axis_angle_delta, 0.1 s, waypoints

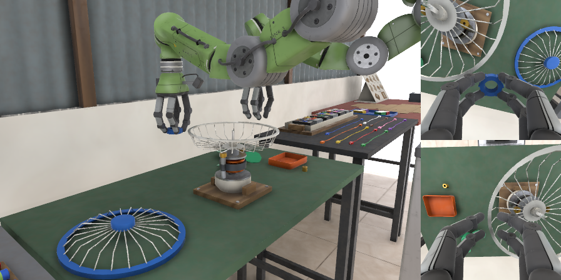R 407 -118 985, 0 0 -100, 0 100 0, 21, tips 18 -18 147, 18 19 147, -18 19 147, -18 -19 147. L 507 143 971, -1 0 -100, -26 97 0, 21, tips 19 20 146, 18 -18 146, -18 -19 146, -18 20 146. Base. Camera -148 732 1143, 65 -73 -23, -75 -66 -1

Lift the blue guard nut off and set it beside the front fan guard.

right position: 0.0 0.0 0.0; rotation: 0.47 0.56 0.68 0.2; gripper: 2.2; thumb: 0.0 0.0 0.0; index: 0.0 0.0 0.0; middle: 0.0 0.0 0.0; ring: 0.0 0.0 0.0
left position: 2.3 3.4 -14.0; rotation: 0.01 -0.03 -1.00 13.8; gripper: 0.6; thumb: 0.0 -1.4 -0.5; index: 0.0 2.2 -0.9; middle: 0.0 2.1 -0.9; ring: 0.0 -1.9 -0.8
base: 0.0 0.0 0.0
